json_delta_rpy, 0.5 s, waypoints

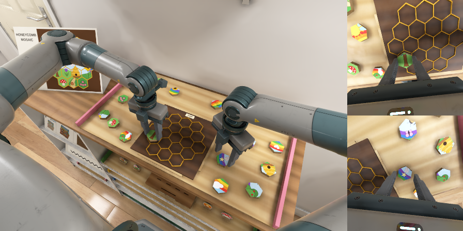R 494 -201 51, 0 0 -100, -51 -86 0, 56. L 457 72 50, -1 0 -100, 0 -100 0, 45. Base. Camera 120 -238 674, 55 35 -76, 49 -87 -4

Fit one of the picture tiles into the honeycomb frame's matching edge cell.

{"right": {"position": {"x": 1.4, "y": 1.3, "z": -15.4}}, "left": {"position": {"x": 0.4, "y": -0.7, "z": -11.6}, "rotation": {"roll": 0.0, "pitch": -0.7, "yaw": 0.0}, "grip": 0.27}, "base": {"forward": 0.1, "left": 0.0, "turn_left": 0.0}}
